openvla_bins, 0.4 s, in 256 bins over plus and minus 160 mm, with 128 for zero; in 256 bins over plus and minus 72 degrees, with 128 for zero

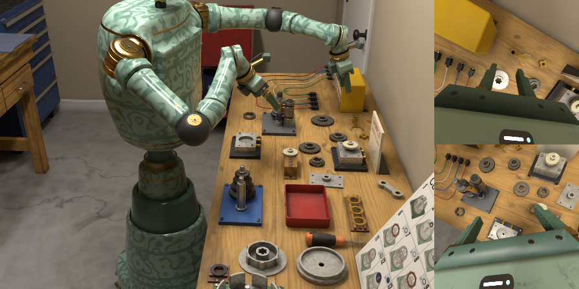R 160 -148 1702, 55 54 64, 48 42 -77, 110. L 473 -215 1909, 29 77 56, 16 54 -83, 42. Base. Camera 893, -2 -88 -48

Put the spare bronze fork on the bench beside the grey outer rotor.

128 128 128 128 128 128 255 151 157 143 128 111 107 86 128 128 128
